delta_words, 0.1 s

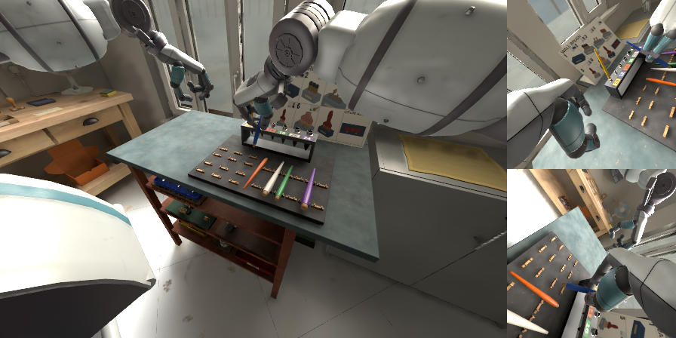R 17 220 475, 22 89 41, -87 -1 49, 0, tips 22 44 153, 25 71 154, 9 55 81. L -206 201 622, 0 100 -1, -83 -1 -56, 9, tips 24 -37 133, 27 -78 135, 9 -54 93. Camera 390, 0 64 77, 100 0 0

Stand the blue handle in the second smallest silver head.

R up 22 away 31 tipaway 13 tipright 5t501508498i501492498m500500498 L down 1 open 1t500500500i500500500m500500500
